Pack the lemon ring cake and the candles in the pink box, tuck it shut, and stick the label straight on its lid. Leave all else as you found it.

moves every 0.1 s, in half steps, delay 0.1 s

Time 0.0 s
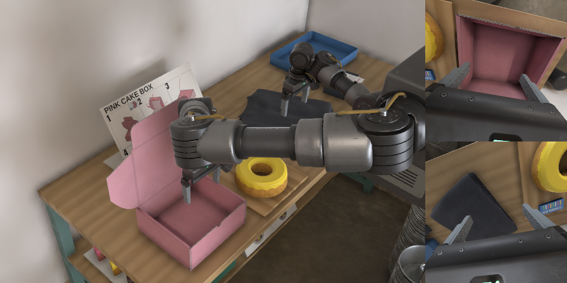C540 R575752602500600500429500429110e625712548 L493756501500600500429500430110e490661446

hold
B502500505
B506500519
L498500499 B512500538
R493500499 B516501555
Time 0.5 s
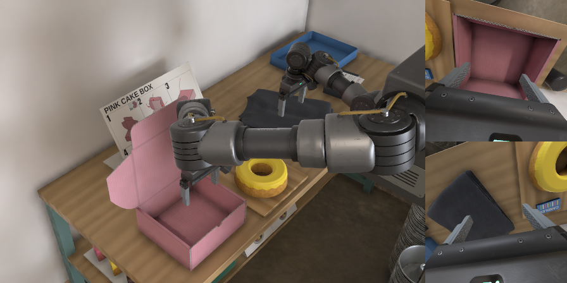C540 R570752602500600500431500427110e623712548 L491755497500600500431500427110e490661444

L493504496 B519501564
R493500496 B520501565
B519501559
B515501547
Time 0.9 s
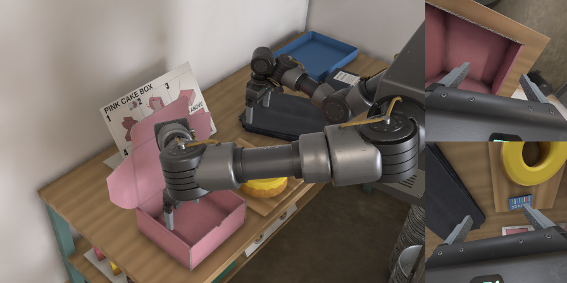C540 R538752592500600500445500416110e601712550 L478756475500600500445500416110e488661424

R507498502 B509500530
hold
R508498504 L505496504
hold
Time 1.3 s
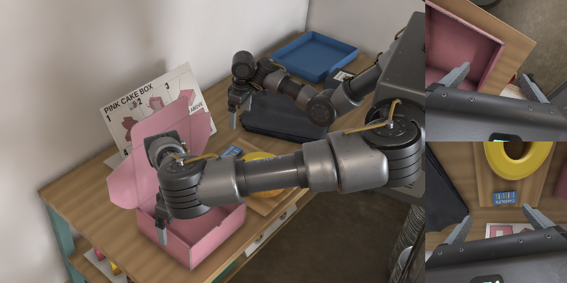C540 R526752587500600500452500413110e589712549 L475756466500600500451500413110e488661413

hold
hold
L497502500
hold
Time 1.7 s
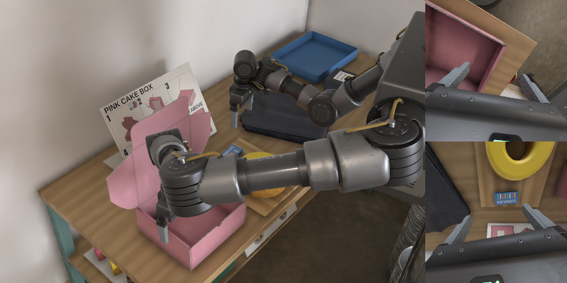C540 R526752587500600500451500413110e590712549 L475756466500600500451500413110e488661413

hold
hold
R494498499503498505500 L506494508500506500500
R486496498509494509494 L512486516500514500494
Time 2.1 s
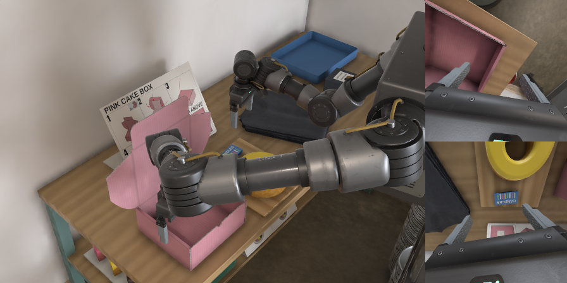C540 R527752587500600500451500413110e590712549 L475756467500600500451500413110e488661413

R478492496516486516500 L526472533500528500500
R470488496522482524490 L541460552500540500490
R460484496529476531500 L558446574500556500500e495450569
R452480495533472536496 L568436589500568500492e498434584
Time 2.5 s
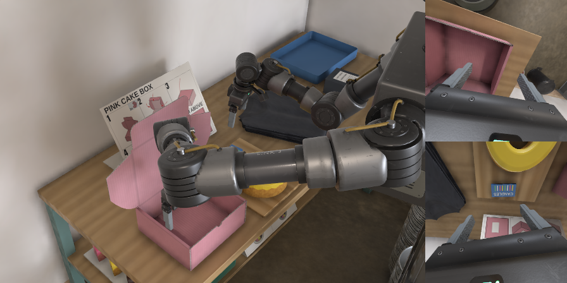C540 R521750586487598512459505409100e593715548 L481750474500600500434500425100e487658417

R449478494537468538500 L577428598500578500500e504418600
R447478491536468541496 L582426602500580500492e515426607
R448474488536468541500 L581422604500582500500e528414612
R448474485536468541496 L580422603499582498496e536416609
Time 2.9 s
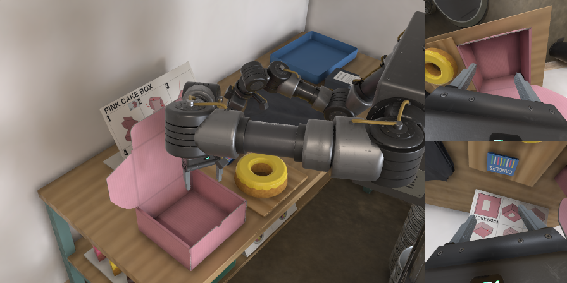C540 R511745585459586530476521405092e604718556 L496736493499600500405499469084e488644436

R448474485536468541500 L580422603499582498500e546424607
R451474486535468539492 L580422603500580500500e553434600
R456472482534464537500 L578428599500580500500e560442595
R466462480535462532500 L573430596500576500500e565444589
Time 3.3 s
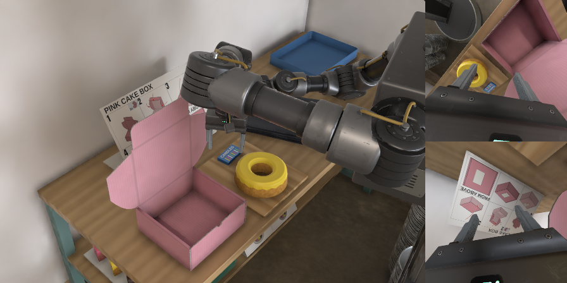C540 R501741582432564536488539409080e613709580 L512721514499600500403499524080e497629457

R500448473530456515500 L564440580500564500500e562452574
R535436466524452495500e537454562 L553450565502552499500e555460557
R561432464515454480500e529430575 L534466542502534499500
R569436466511456470500e504406578 L521480527500522500500
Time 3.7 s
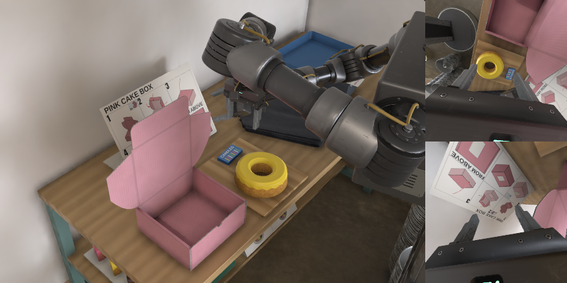C540 R503730576419554524512555417080e617700591 L523709529500600500421500562080e509619472

R575440467510458466500e478384572 L508492511500510500500
R580436468511456460500e462376561 L501496504
R590436471512456458500e455372547
R596434473512458455500e452360539
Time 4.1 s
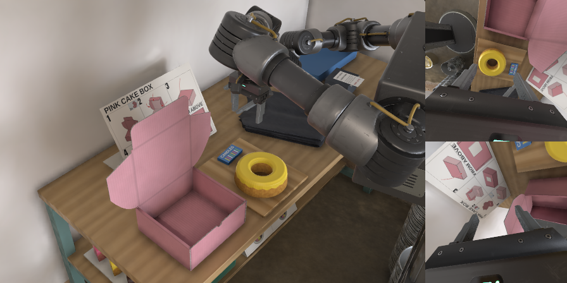C540 R518718568428570506547554430080e616681605 L525707532500600500426500567080e513617475

R604446485507470448500e451346532 L502500499500500500500
R610458500504486441500e453340521
R612476516502502437500e468354510
R608486524499512437500e478372503
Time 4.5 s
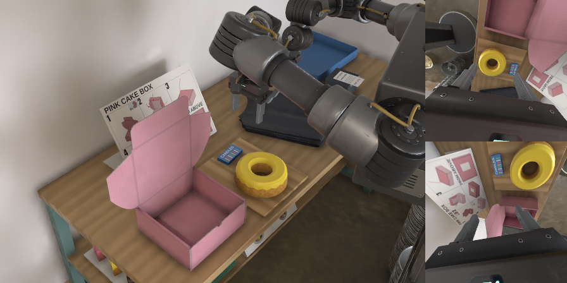C540 R539709566456590498574535443080e608653612 L526707531500600500426500567080e513617475

R599492526498516442500e485394496
R587494522499518450500e486416490
R568492516499514461500e490436493
R544494510500510473500e494456495
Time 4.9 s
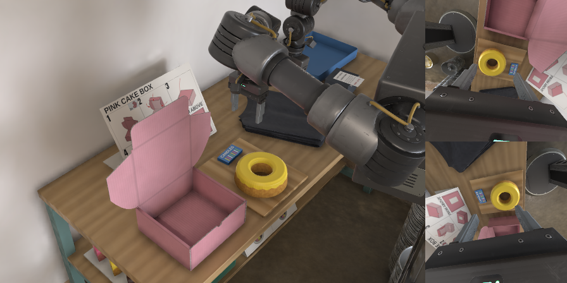C540 R557708570490600500575507435080e606632612 L525707531500600500426500567080e513617475

R522494507498504484500
R510498503500502493500
hold
R500500500
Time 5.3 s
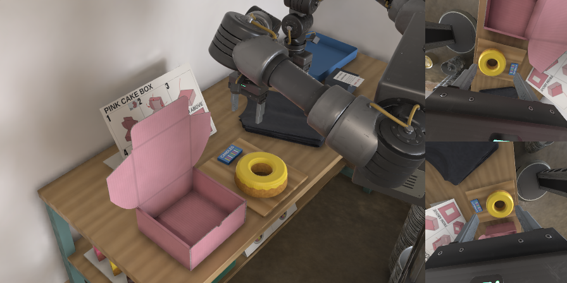C540 R562707571500600500574500433080e605626611 L525707531500600500426500567080e513617475

hold
hold
R499506498 L502506499
R499514498e499514498 L500516500e499516498
R500526500e500526500 L499528498e499528498
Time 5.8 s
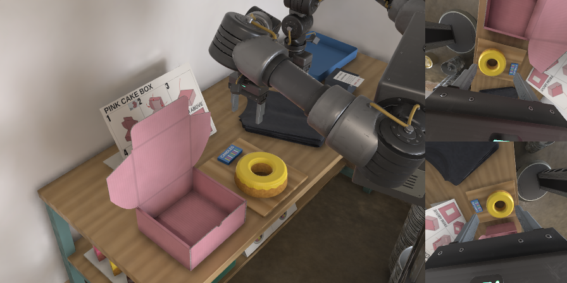C540 R562708571500600500574500433080e605626611 L526708531500600500426500567080e513617475

R500538500e500538500 L499536498e499538498
R498546501e500544500 L500544500e500544500
R500554500e498552501 L500554500e498552501
R500550500e500550500 L500552500e498548501
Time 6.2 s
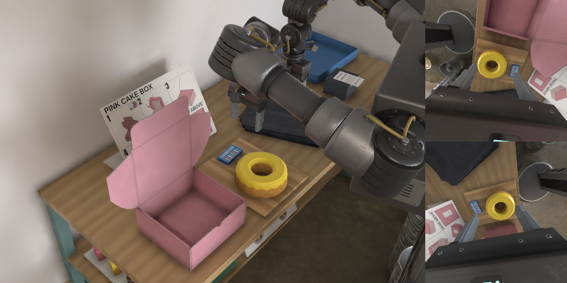C540 R562716571500600500574500433080e604633611 L525716531500600500426500567080e512624475

R500544500e500544500 L500544500e500542500
R500546500e500544500 L500546500e500546500
R502544499e500544500 L502544499e500544500
R502542499e500542500 L500542500e500542500
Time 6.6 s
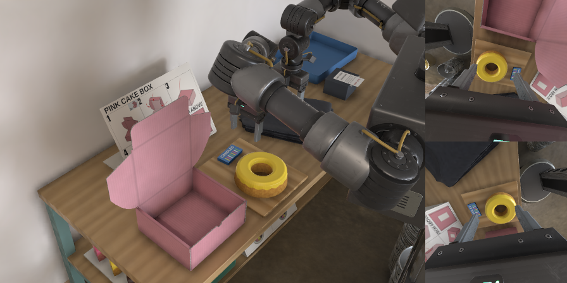C540 R562726571500600500574500433080e604643611 L525726531500600500426500567080e512634475

R500538500e500540500 L500538500e500540500
R500540500e500540500 L500538500e499540498
R500540500e500542500 L502540499e499540498
R500542500e500542500 L499542498e499540498
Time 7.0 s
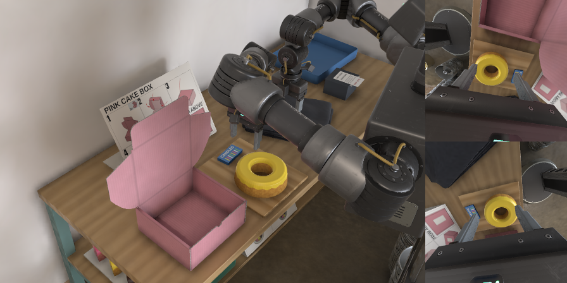C540 R562734571500600500574500433080e604651611 L525734531500600500426500567080e512642475

R500540500e500540500 L499542498e500540500
R500540500e500540500 L500540500e500540500
R500536500e500536500 L502536499e500538500
R502536499e500536500 L500536500e500538500
